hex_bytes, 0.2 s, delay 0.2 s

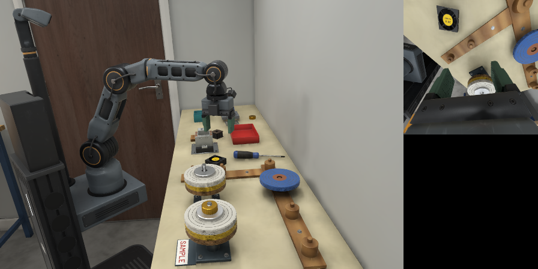R 33 345 978, 0 100 0, 92 0 -39, 76. Base. Camera 535, -3 35 94, 100 8 0

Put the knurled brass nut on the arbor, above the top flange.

80080080080080080030F800800950
